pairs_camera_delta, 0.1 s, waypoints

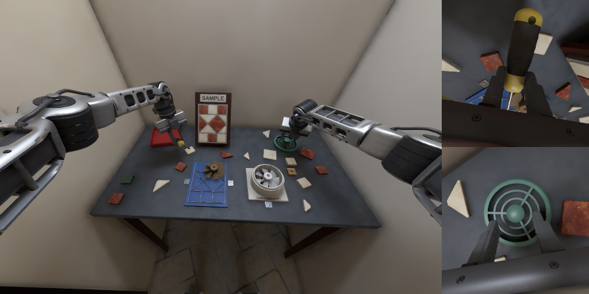R 321 -48 693, 16 37 92, 93 25 -26, 46. L -175 -24 624, 19 80 57, 80 -47 38, 26. Base. Head 0 45. Camera 525, 0 -71 -71

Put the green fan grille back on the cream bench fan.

R: position x=+0 y=+0 z=-1 rotation rx=-0.2 ry=-0.1 rz=-0.2 | L: position x=-70 y=+7 z=+7 rotation rx=+2.9 ry=-25.8 rz=-5.3 grip=-26 | base forward=+0 left=+0 turn_left=+0.0 | head pan=-0.2 tilt=-0.1
